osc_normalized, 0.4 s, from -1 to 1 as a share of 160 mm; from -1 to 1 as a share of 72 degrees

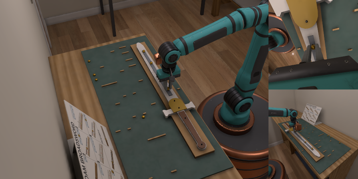R 534 96 71, 0 0 -100, 98 19 0, 15. Base. Camera 812 1183 1167, -7 -71 -70, -99 15 -5

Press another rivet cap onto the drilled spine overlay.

[-0.006, -0.002, -0.060, 0.000, 0.000, 0.000, 1.00, 0.000, 0.000, 0.000]
